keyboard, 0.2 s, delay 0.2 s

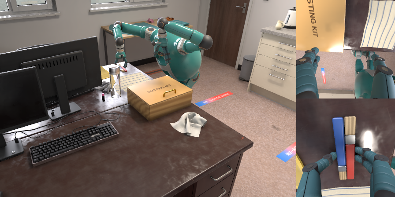R -238 793 1902, 0 100 0, 88 0 47, 42, tips 0 -30 145, 12 29 146, -12 29 146. L 95 551 1487, 0 100 0, -56 0 83, 126, tips 0 75 145, 12 -74 147, -12 -74 147. Base. Camera 810, 0 51 86, 100 -1 0

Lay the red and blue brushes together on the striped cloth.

R> d1 r9 s1 x15 L> a2 f4 w2 q3 x5 thumb 0 -7 3 index 0 5 2 middle 0 5 2
